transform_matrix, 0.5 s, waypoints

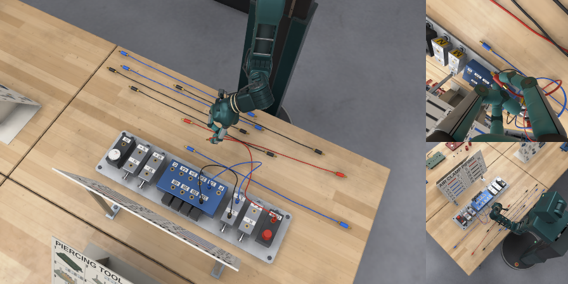R 457 2 119, 41 -16 -90, -3 98 -19, 22, tips 0 29 105, 12 7 152, -12 7 152. Base. Camera 975 245 1233, -40 -19 -90, -46 89 2
matrix: -0.910 -0.028 0.413 0.457 -0.104 0.981 -0.162 0.002 -0.401 -0.191 -0.896 0.119; gripper: 0.022; thumb: 0.000 0.029 0.105; index: 0.012 0.007 0.152; middle: -0.012 0.007 0.152
base: 0.000 0.000 0.000

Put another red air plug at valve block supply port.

matrix: -0.805 -0.015 0.593 0.488 0.261 0.889 0.376 0.067 -0.533 0.457 -0.712 0.159; gripper: 0.007; index: -0.003 -0.002 0.144; middle: 0.002 -0.002 0.144
